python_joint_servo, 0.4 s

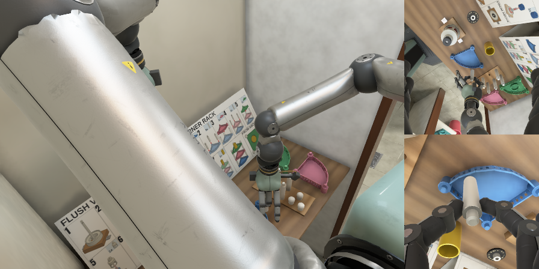R joints 76 26 -104 95 -71 -15 14, 475 -107 135, 0 0 -100, -81 59 0, 13, tips 0 -16 144, 23 80 144, 0 15 146, -23 80 144. L joints 136 15 -134 80 -72 48 -63, 599 174 536, -1 0 -100, 88 -47 -1, 126, tips 0 76 145, 23 -74 147, 0 -74 147, -23 -74 147. Torso joints 915. Base. Camera 80 309 916, 68 -36 -64, -55 -83 -12
right.servo_j([1.319, 0.451, -1.811, 1.659, -1.233, -0.261, 0.249])
right.gripper.move(0.013)
right.move_thumb(0.000, -0.016, 0.144)
right.move_index(0.023, 0.080, 0.144)
right.move_middle(0.000, 0.015, 0.146)
right.move_ring(-0.023, 0.080, 0.144)
left.servo_j([2.373, 0.268, -2.336, 1.390, -1.250, 0.843, -1.107])
left.gripper.move(0.126)
left.move_thumb(0.000, 0.076, 0.145)
left.move_index(0.023, -0.074, 0.147)
left.move_middle(0.000, -0.074, 0.147)
left.move_ring(-0.023, -0.074, 0.147)
torso.move(0.915)
base.move(0.000, 0.000, 0.000)

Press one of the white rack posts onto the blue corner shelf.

right.servo_j([1.328, 0.262, -1.869, 1.735, -1.244, -0.293, 0.505])
right.gripper.move(0.000)
right.move_thumb(0.000, 0.006, 0.133)
right.move_index(0.023, 0.078, 0.145)
right.move_middle(0.000, -0.020, 0.126)
right.move_ring(-0.023, 0.078, 0.145)
left.servo_j([2.371, 0.269, -2.335, 1.392, -1.248, 0.840, -1.104])
torso.move(0.916)
